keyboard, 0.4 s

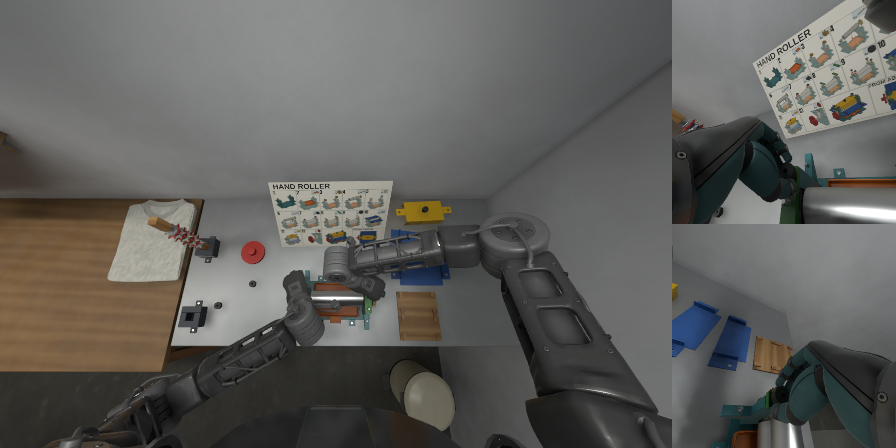R 105 752 76, 0 100 0, 90 0 -43, 23, tips 15 27 125, 24 65 126, 6 65 126, -10 40 66. L -106 753 77, 0 100 1, 46 1 -89, 23, tips 15 -27 124, 24 -66 125, 6 -65 125, -10 -40 66. Base. Head 0 69. Camera 1723, 0 93 36, 100 0 0

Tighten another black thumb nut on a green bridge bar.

R> f2 e1 x18 thumb 0 6 -2 index -1 -3 -1 middle 0 -4 -1 L> f1 x3 thumb 0 2 0 index 0 3 1 middle 0 -1 0
